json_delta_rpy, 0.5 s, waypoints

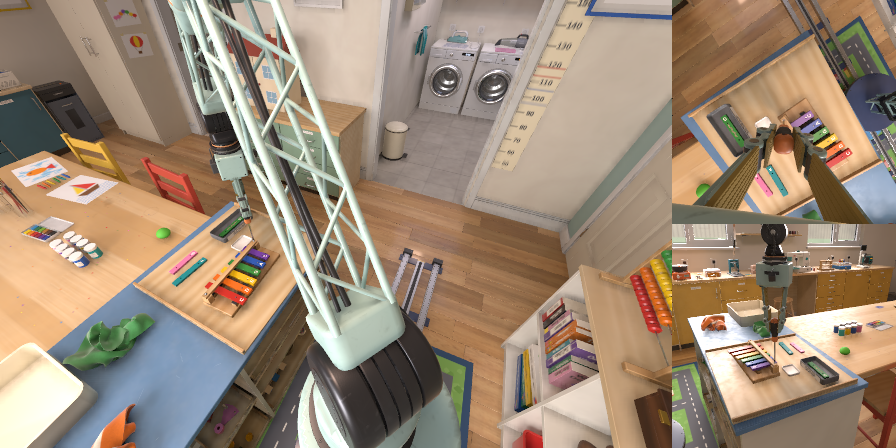R 650 -389 1007, 0 0 -100, -76 65 0, 31. Camera 16 136 1648, 32 -65 -69, -90 -44 0

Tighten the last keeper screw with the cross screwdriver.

{"arm": {"position": {"x": -1.7, "y": 3.3, "z": -3.0}, "rotation": {"roll": -0.2, "pitch": -0.1, "yaw": -46.7}, "grip": 0.00}}
